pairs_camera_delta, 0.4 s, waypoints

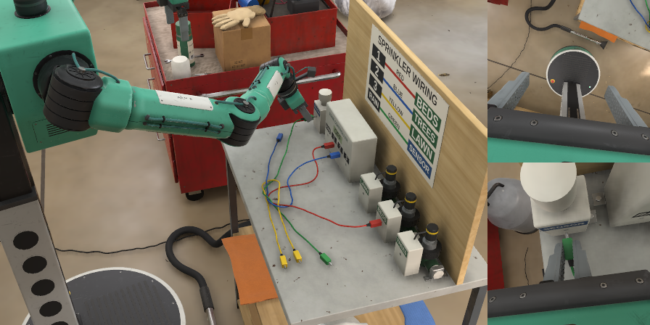R 201 -147 1953, 52 58 62, 25 59 -77, 13. L -186 -377 1730, 4 78 62, 41 56 -72, 110. Base. Camera 1167, -4 -78 -62

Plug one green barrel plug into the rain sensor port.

R: position x=+10 y=-2 z=+1 grip=-13 | L: position x=+0 y=+0 z=+0 rotation rx=+0.0 ry=-0.1 rz=+0.1 | base forward=+0 left=+0 turn_left=+0.0
